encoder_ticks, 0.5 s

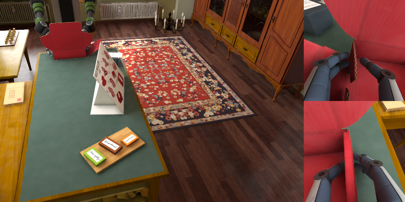R joints -5 0 78 51 -48 54, 592 -126 25, 66 -3 -75, -1 -100 4, 3, tips 0 -17 144, 12 3 147, -12 4 141. L joints -6 -5 78 78 -37 27, 589 111 49, 83 -3 -56, 4 -99 12, 24, tips 0 21 146, 12 -21 146, -12 -19 146. Torso joints 737. Base. Camera 2434 102 942, -75 25 -61, 27 96 6
1992,2048,2934,2625,1506,2658,3,0,-17,144,12,3,147,-12,4,141,1981,1991,2935,2938,1625,2357,24,0,21,146,12,-21,146,-12,-19,146,737,0,0,2048

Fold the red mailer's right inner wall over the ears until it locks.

1991,2043,2928,2646,1525,2623,0,0,11,129,12,-24,131,-12,-5,136,2000,1971,2997,2886,1598,2417,66,0,42,146,12,-41,147,-12,-41,147,737,0,0,2048
